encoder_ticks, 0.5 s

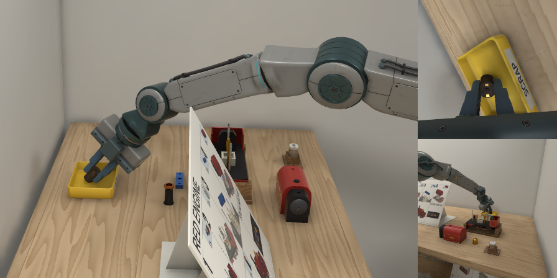R joints 33 76 -16 41 26 27 83, 725 -524 851, 49 -38 -78, -55 56 -62, 18. Torso joints 532. Camera 975 747 1499, -33 -85 -40, -94 34 5
2422,2909,1866,2514,2339,2356,2995,18,532

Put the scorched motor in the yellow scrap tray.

2424,2914,1865,2504,2339,2366,2998,28,532
